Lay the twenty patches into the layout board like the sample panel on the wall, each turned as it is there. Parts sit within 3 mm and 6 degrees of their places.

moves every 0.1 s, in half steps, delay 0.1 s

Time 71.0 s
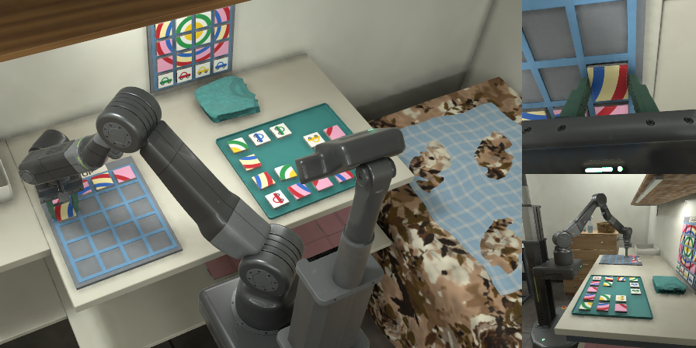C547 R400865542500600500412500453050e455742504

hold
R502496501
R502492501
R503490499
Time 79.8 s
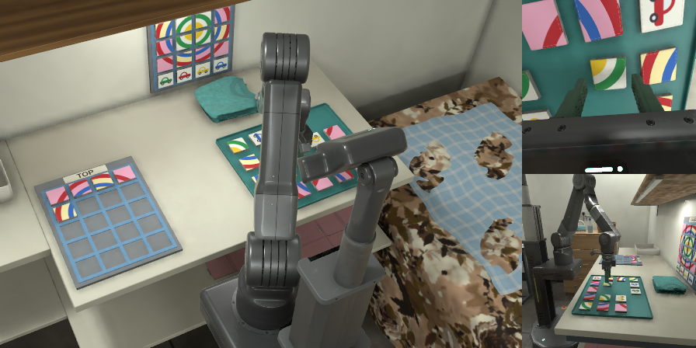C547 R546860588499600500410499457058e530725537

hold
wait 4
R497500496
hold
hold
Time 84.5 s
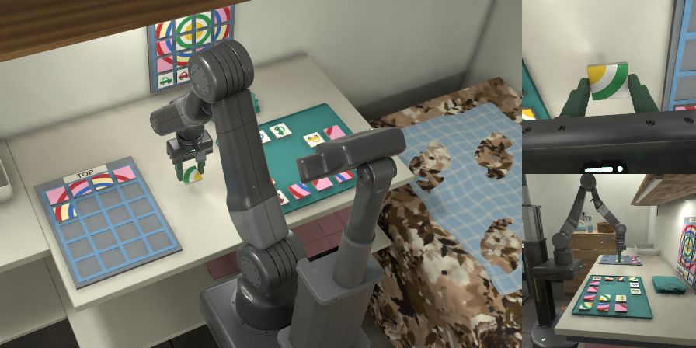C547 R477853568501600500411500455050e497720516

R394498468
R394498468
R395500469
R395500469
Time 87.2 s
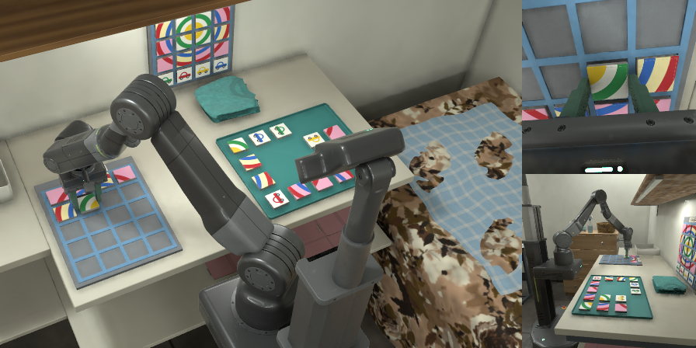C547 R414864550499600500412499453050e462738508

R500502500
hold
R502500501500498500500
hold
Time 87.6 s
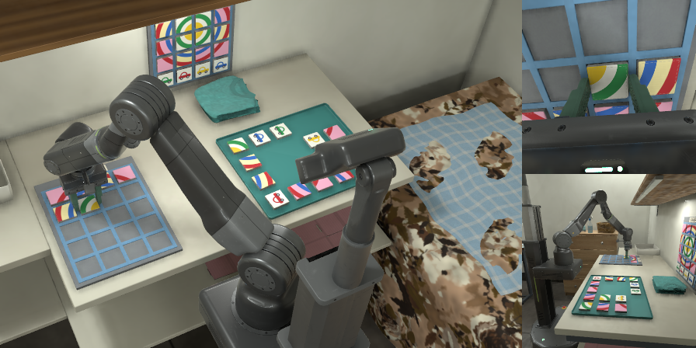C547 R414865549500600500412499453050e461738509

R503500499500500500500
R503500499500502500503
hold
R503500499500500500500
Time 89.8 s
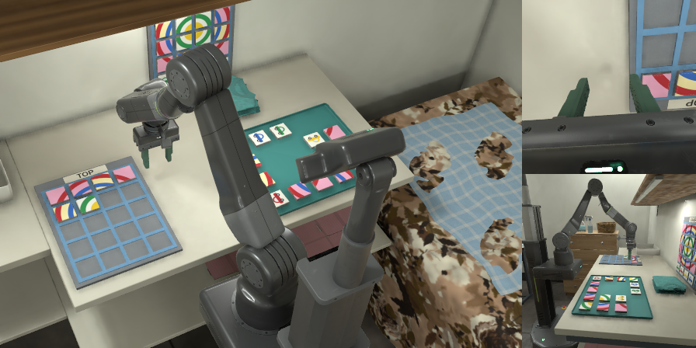C547 R460851579499600499412499453053e489726522

R596498560
R596498560
R596500560
R597500561
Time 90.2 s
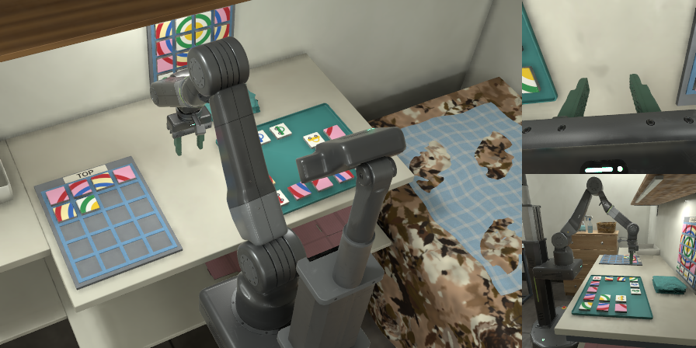C547 R480852593500600499411499453053e498727530

R596504560
R594510559
R585522553
R572532545
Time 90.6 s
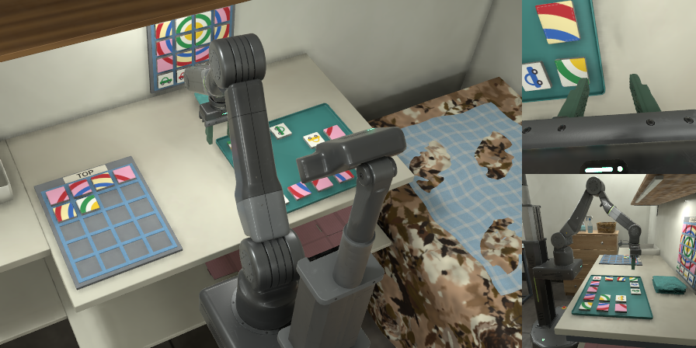C547 R501853606500600499411499453053e508730539

R546534528
R521530512
R506518501
hold
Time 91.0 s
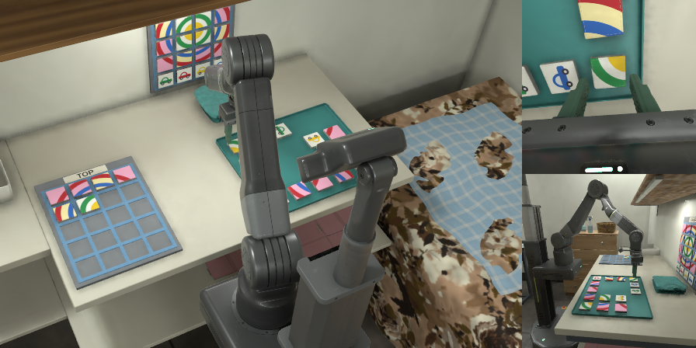C547 R511860613500600499411499453053e512736547

hold
hold
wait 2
R497498496
hold
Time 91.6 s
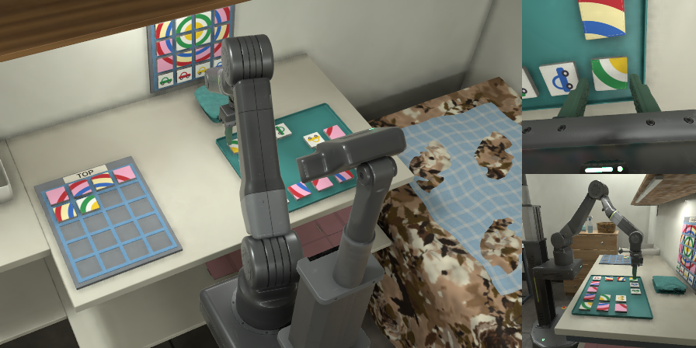C547 R512861613500600500411500454053e512736548

hold
hold
R499506497502502501505
R498514495
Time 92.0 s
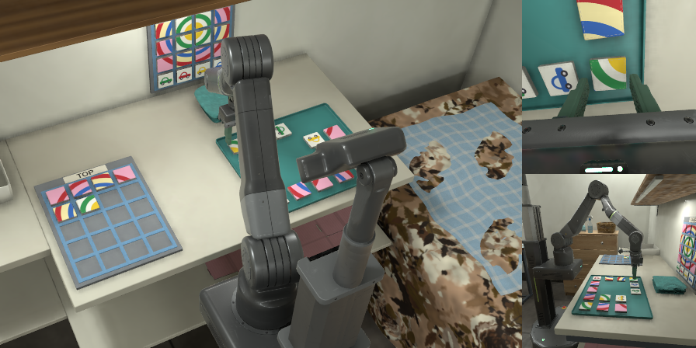C547 R511861613500600500411500454053e512736548

R498520495500500500500
R499522497
R501518498
R501510498
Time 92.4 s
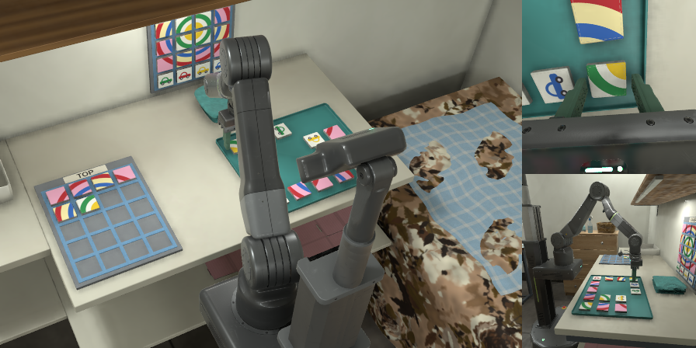C547 R511865612500600500411500454058e511738549

R501504498
hold
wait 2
R499498497500500500497
hold
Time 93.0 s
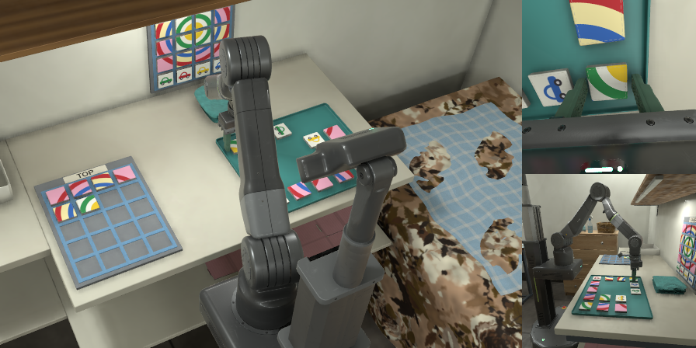C547 R511867612500600500411500454058e511739550

hold
R500498500
R500498500500500500497
hold
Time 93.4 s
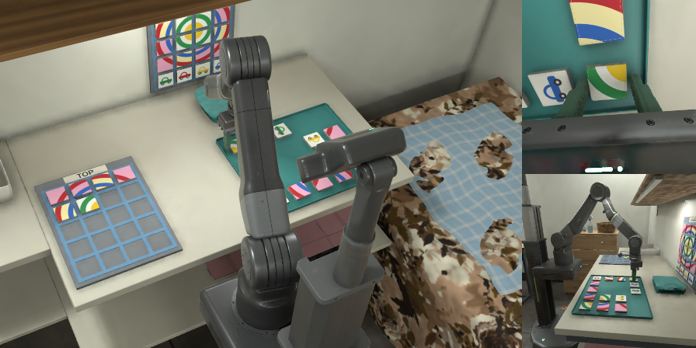C547 R511866612500600500411500454052e511739550

R501498498500500500497
hold
R501498498500500500497
hold
R499490497
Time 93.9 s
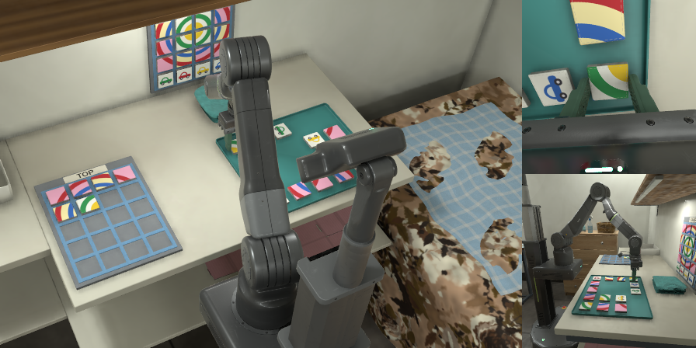C547 R511866612500600499411500454050e511739550

R499474497
R485454489
R462440473
R436444457
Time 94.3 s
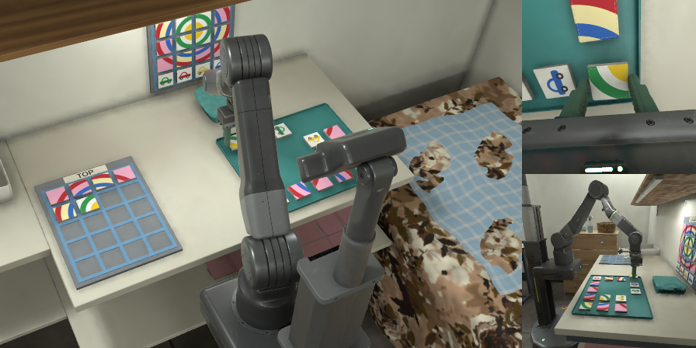C547 R509860611500600500411500454050e511736547

R420462445
R412480439
R408490437
R408494437
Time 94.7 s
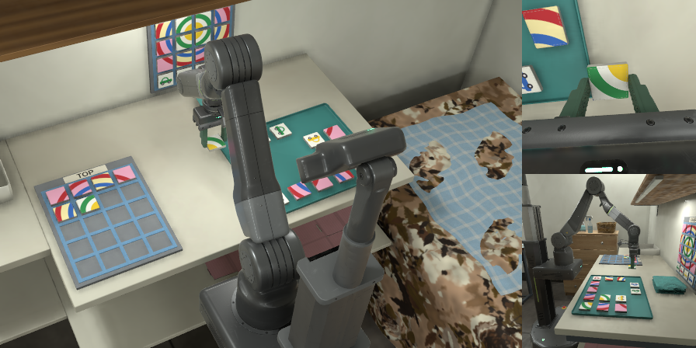C547 R492853600500600500411500454050e505729536

R408498437
R408500437500498500500
R408498437
R411498436
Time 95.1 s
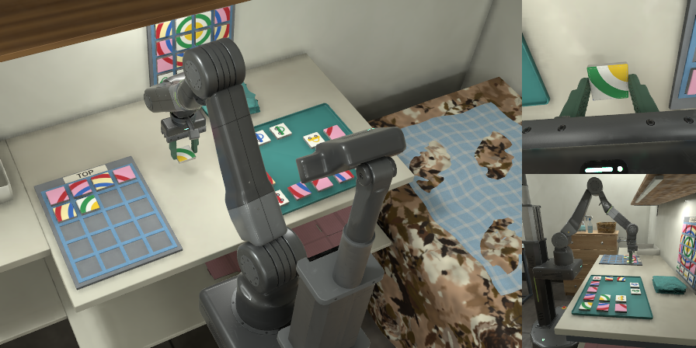C547 R474853588500600500411500454050e495727528

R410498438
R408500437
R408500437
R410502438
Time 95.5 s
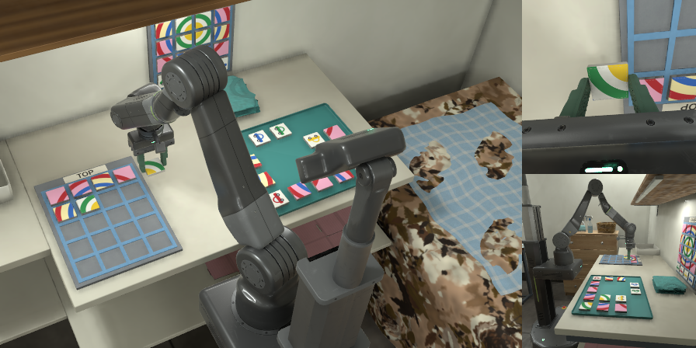C547 R452853573501600500412501453050e486726520

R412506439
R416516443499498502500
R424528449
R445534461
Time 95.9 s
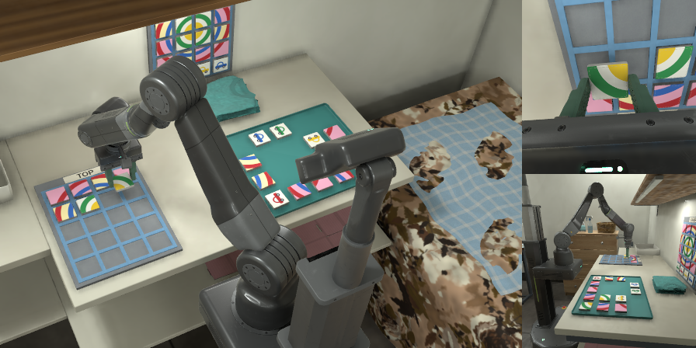C547 R433855561501600500412500453050e476729513

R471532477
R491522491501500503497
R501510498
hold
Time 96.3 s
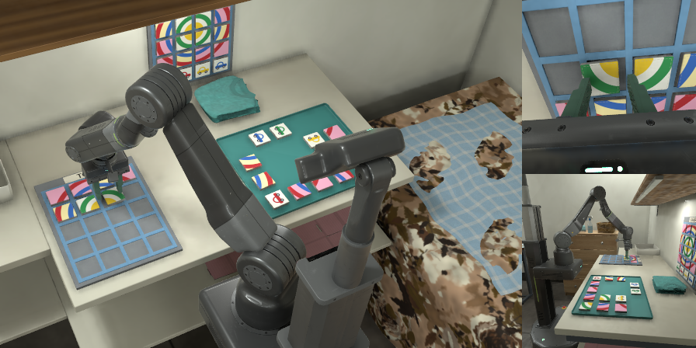C547 R427861556500600500412500453047e470733512

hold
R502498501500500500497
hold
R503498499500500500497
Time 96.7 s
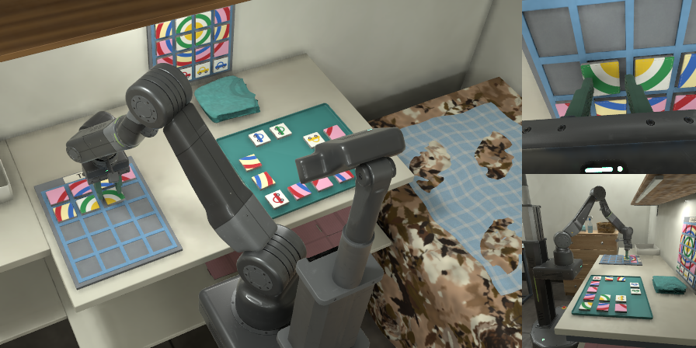C547 R427861557500600500412500453041e470733512

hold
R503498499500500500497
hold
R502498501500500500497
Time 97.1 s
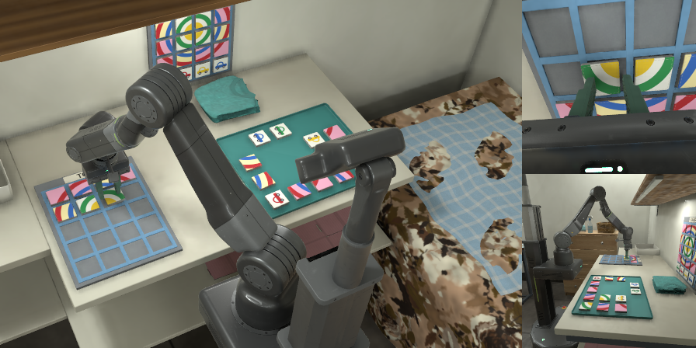C547 R427861556500600500412500453035e470733512

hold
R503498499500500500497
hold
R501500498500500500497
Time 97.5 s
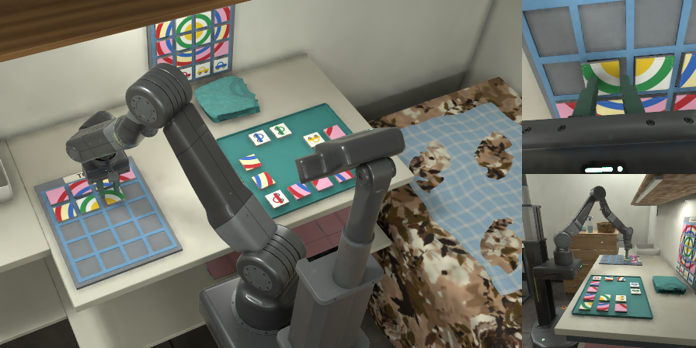C547 R427861557500600500412500453029e469733512

R501500498500500500529
hold
hold
hold
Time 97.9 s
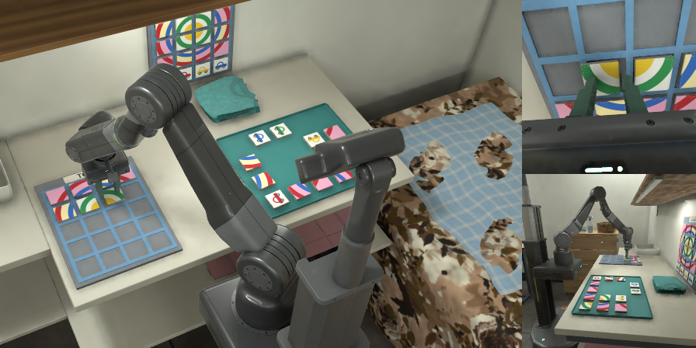C547 R427862556500600500412500453044e469733512

hold
hold
R502498501
R509500504504500497500
R516506508507500490500
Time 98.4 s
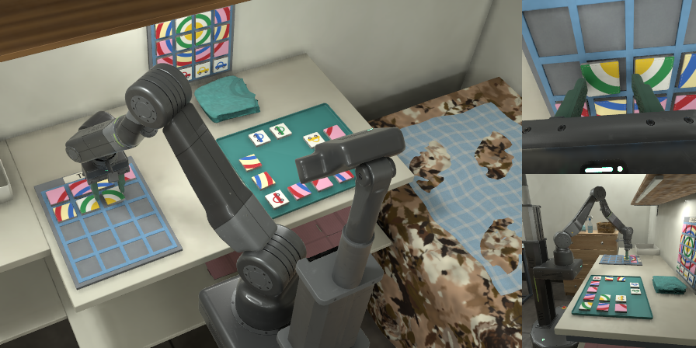C547 R427862557500600500412500453058e469733512

R514510507505500489500
R507512503503500495500
R504510502
R503506499
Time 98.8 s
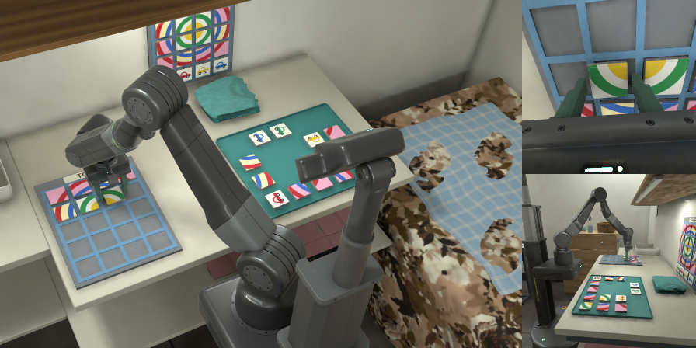C547 R429864558506600503412507453058e468735513

R503502499
hold
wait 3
R504498502
hold
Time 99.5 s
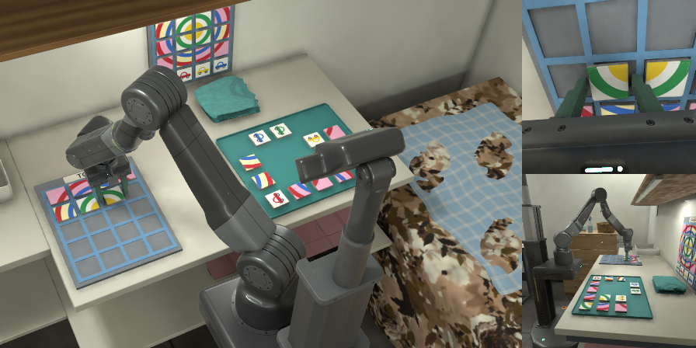C547 R429865558506600503412507453058e467735513

hold
hold
R503498499500500500497
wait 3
R503498499500500500497
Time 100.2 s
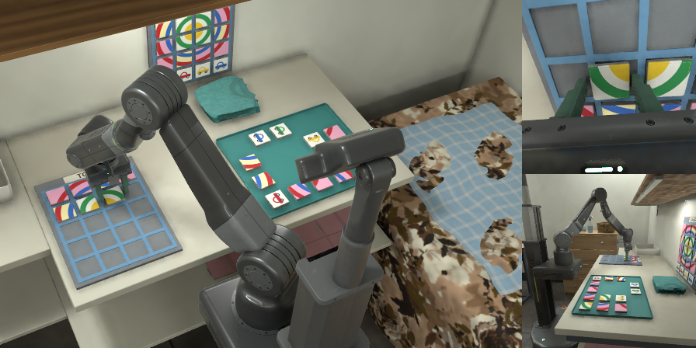C547 R430865558506600503412507453056e467735513

hold
R501498498500500500497
hold
R502500501500500500497
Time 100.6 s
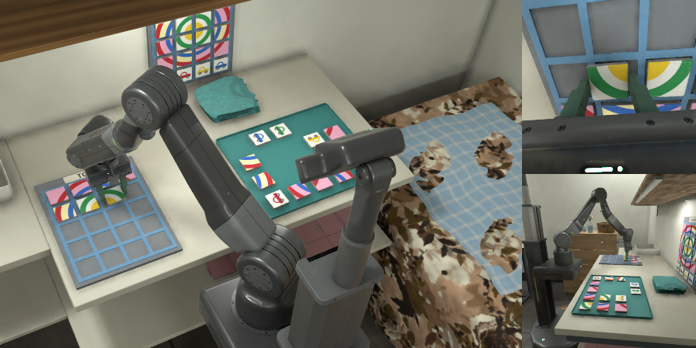C547 R430865558506600503412507453050e467735513

hold
R503494499
R503484499
R501474498499500502500
R494472495497500507500
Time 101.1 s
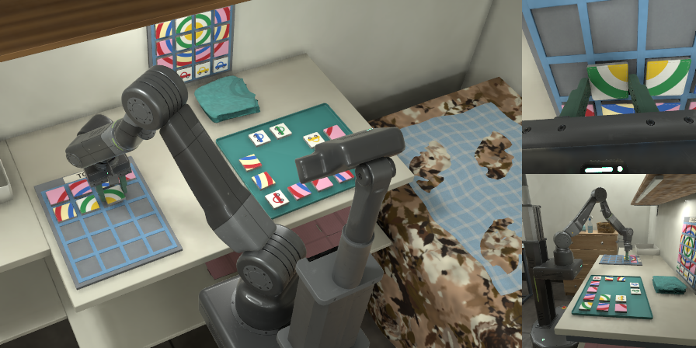C547 R430863558506600503412507453050e468735513

R489478490495500511500
R493498492496500509500
R499512497
R500512500499500502500
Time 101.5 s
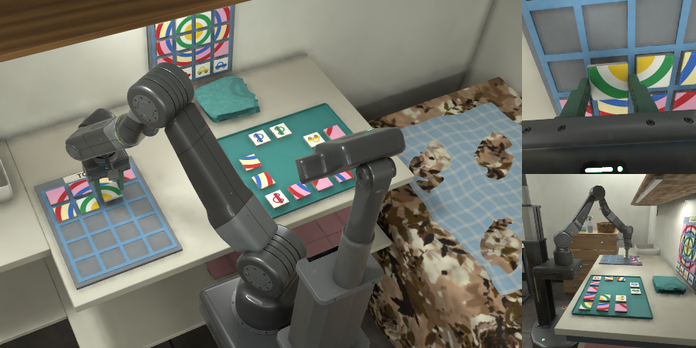C547 R428860557501600500412501453050e470732512

R501502498
hold
hold
R503504499
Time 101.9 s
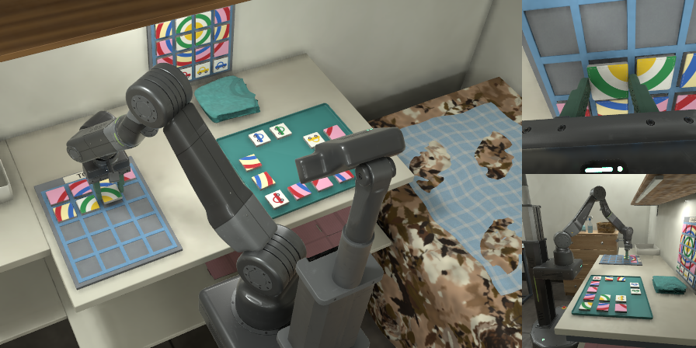C547 R428862557500600500412500453050e470733512

R503510499
R503512499
R501512498
R501510498
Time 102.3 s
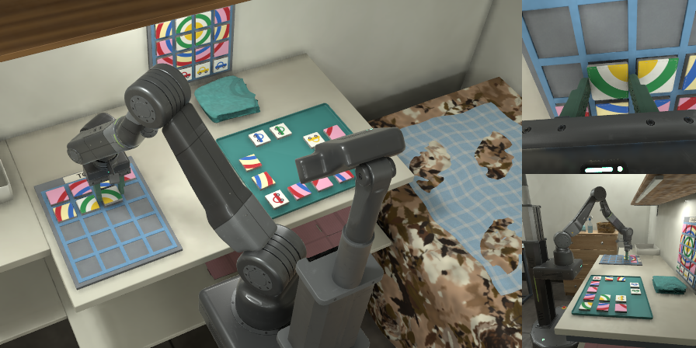C547 R428863557500600500412500453050e469734513

R503508499
hold
hold
R503500499500500500503
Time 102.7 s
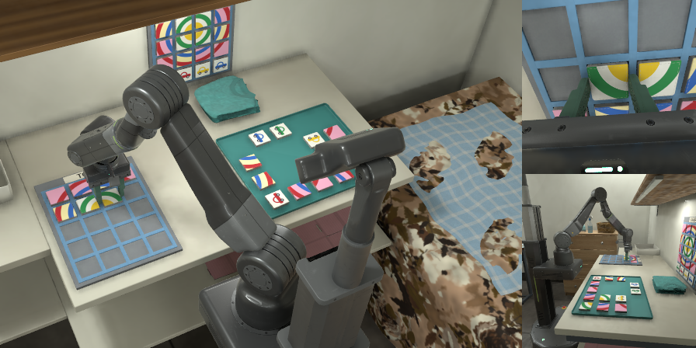C547 R427865557500600500412500453050e468735513

hold
hold
hold
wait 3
R502480501
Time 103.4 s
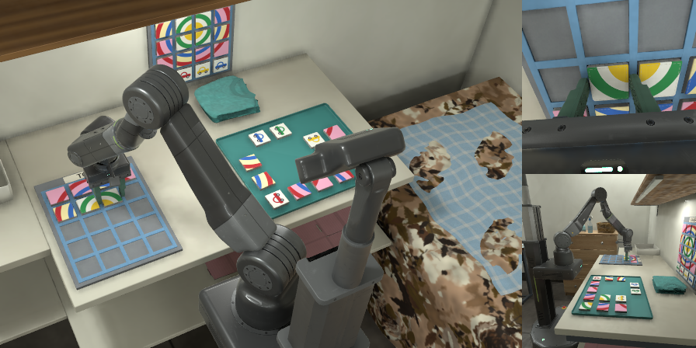C547 R428865557500600500412500453053e468735513

R508460502
R535444505
R563442512
R589454517
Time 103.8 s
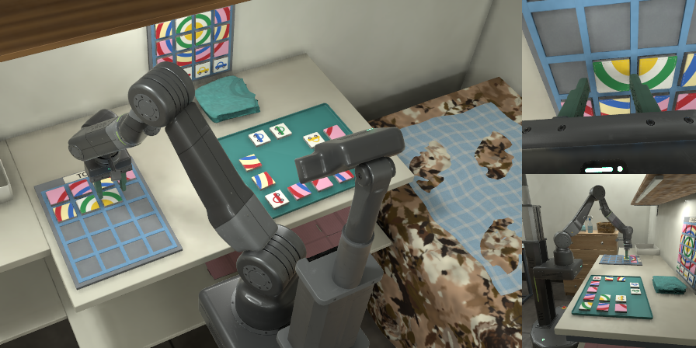C547 R430859557500600500412500453053e472731512

R603472520
R612486521
R612494521
R612498521
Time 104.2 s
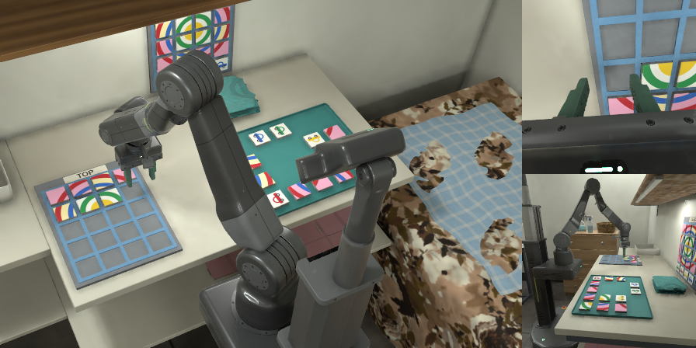C547 R451852561499600500412499453053e486723512

R612498521
R611498523
R610498520
R610498520
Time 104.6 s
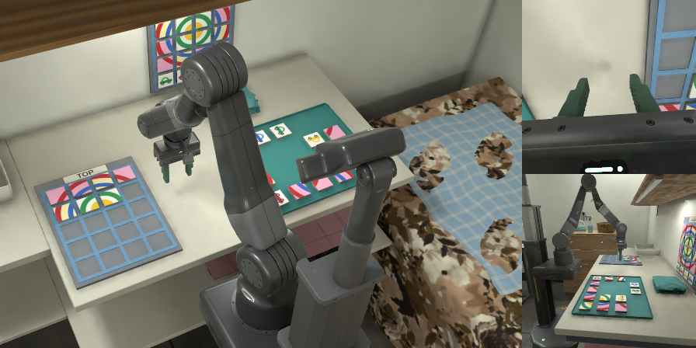C547 R474852566499600500412499453053e497719515

R612500521
R612500521
R610498520
R609498522
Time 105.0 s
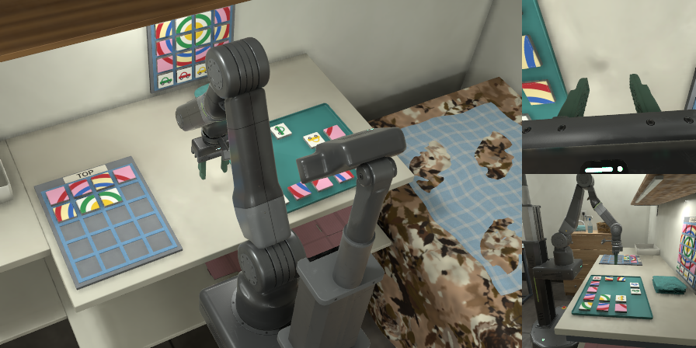C547 R498852571499600500412499453053e508718518

R609500522
R611500523
R611500523
R609500522
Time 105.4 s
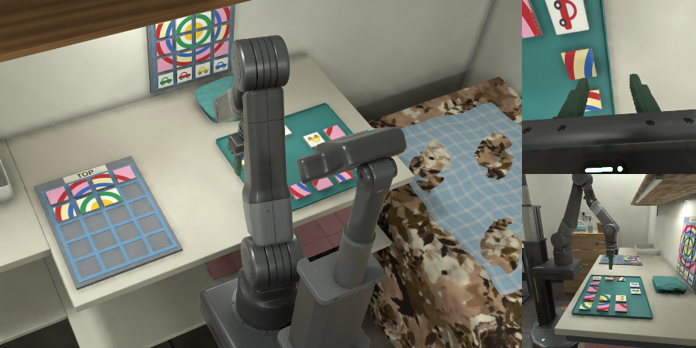C547 R521852576499600500412499453053e519717522

R609498522
R610498520
R611498523
R609500522
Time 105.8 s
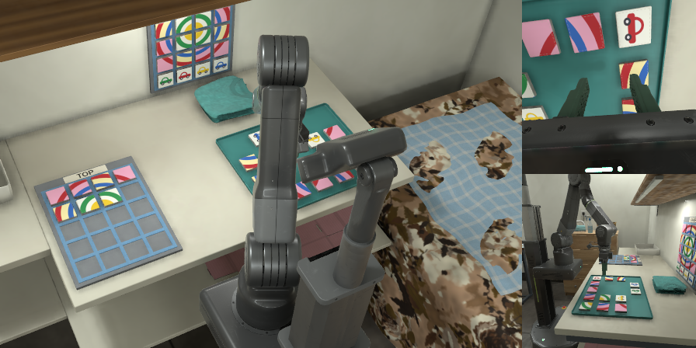C547 R545851581499600500412499453053e530719527

R609500522
R609504522
R607510521
R595522518
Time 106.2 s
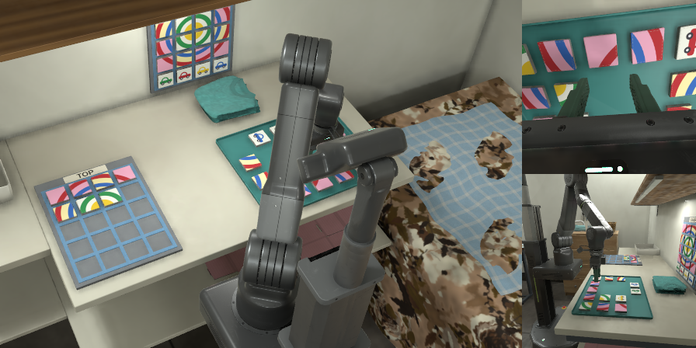C547 R569852586499600500412499453053e542723532

R580532513
R551534509
R524530505
R506516501
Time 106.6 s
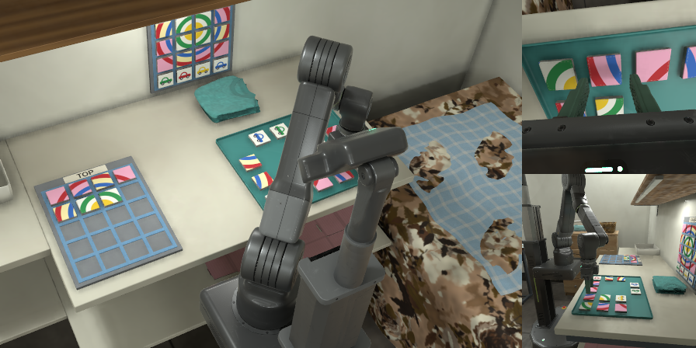C547 R586858589499600500412499453053e552729539

R501506498
hold
hold
hold
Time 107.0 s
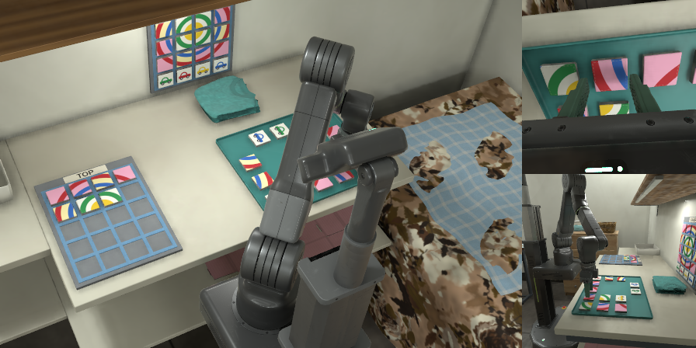C547 R587861589500600500412500453053e553731540

hold
R496498498
R495498497
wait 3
R499506497500500500505
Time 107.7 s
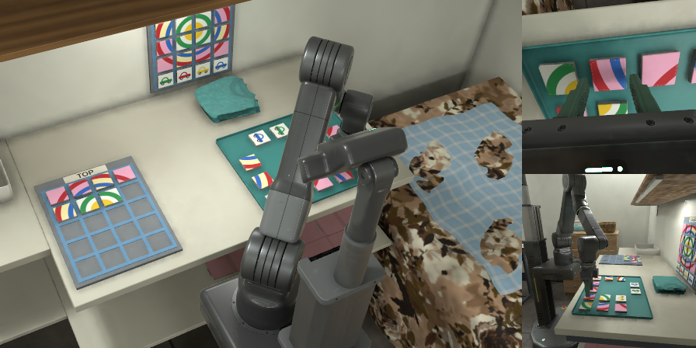C547 R586861589500600500412500453053e553731540

R499514497
R499520497
R499520497
R499518497
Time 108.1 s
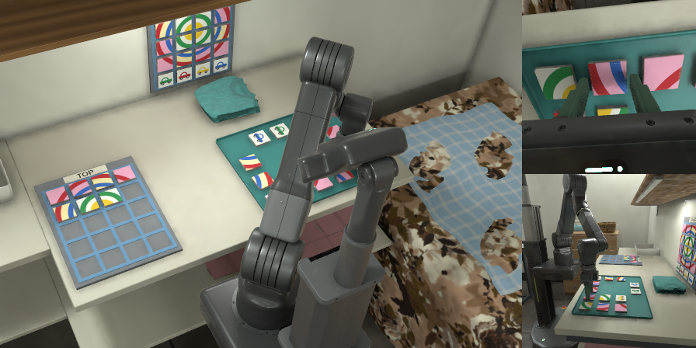C547 R586864589500600500412500453058e553732542

R499512497
hold
R500500500
hold
hold
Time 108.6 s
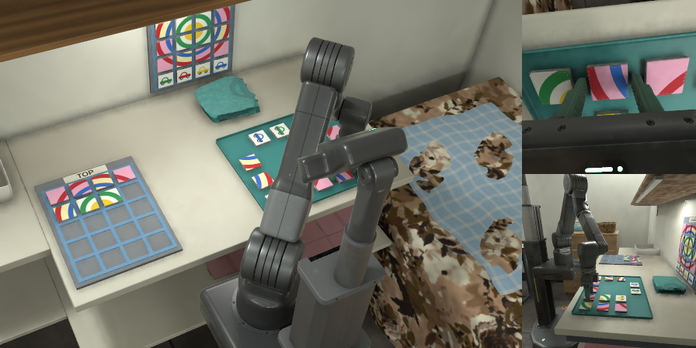C547 R586867589500600500412500453058e554734544

R499498497500500500497
hold
hold
R498498499500500500497
hold
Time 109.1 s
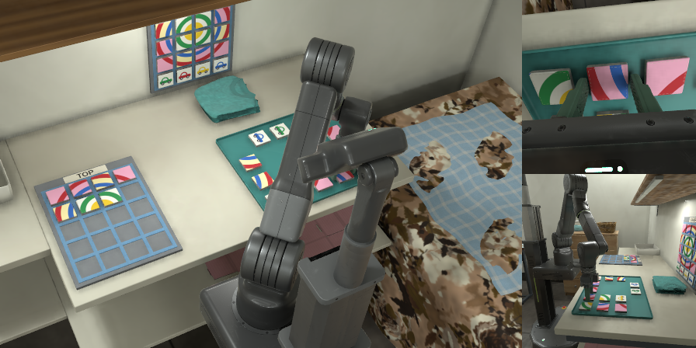C547 R586867589500600500412499453053e554734544

R499498497501500498497
hold
R499498497500500500497
hold
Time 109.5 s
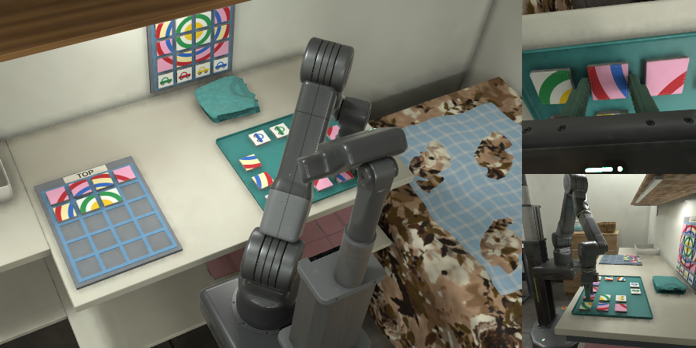C547 R586866589500600500412500453050e554734544

hold
R500496500
R498482499
R493464497
R468446492
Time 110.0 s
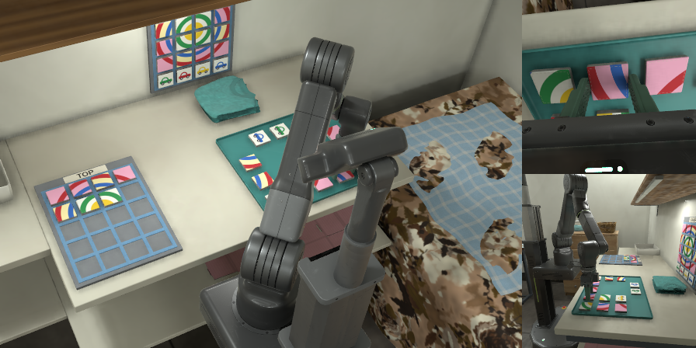C547 R586865589500600500412500453050e554733543

R442440488
R415452483
R400470482
R392486480
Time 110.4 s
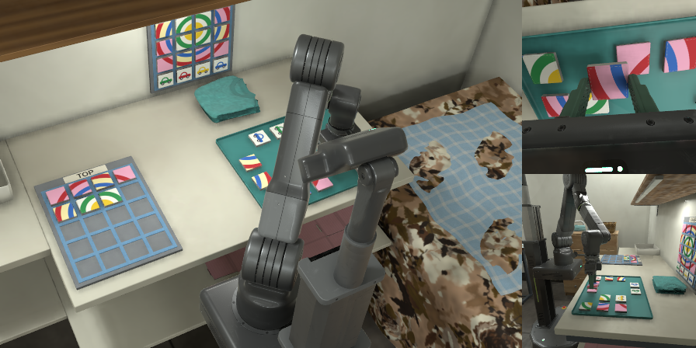C547 R578855588500600500412500453050e545725535

R390494480
R391498478
R392498480
R390498480
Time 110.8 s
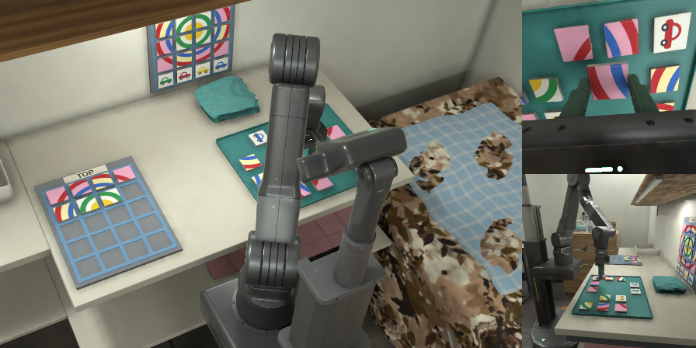C547 R552853583501600500412500453050e533721530

R390498480
R390498480
R392500480
R392500480
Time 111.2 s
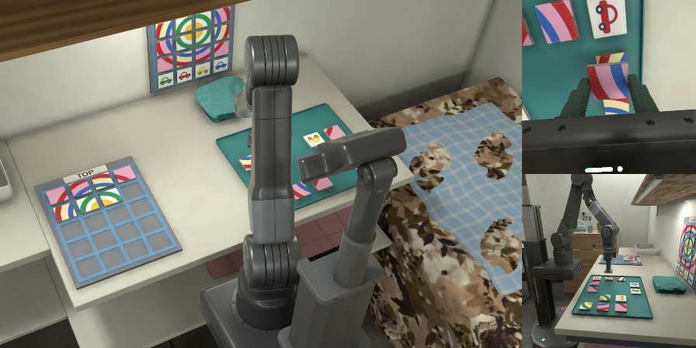C547 R529852579501600500412500453050e522719525

R391500478
R390498480
R392498480
R392500480
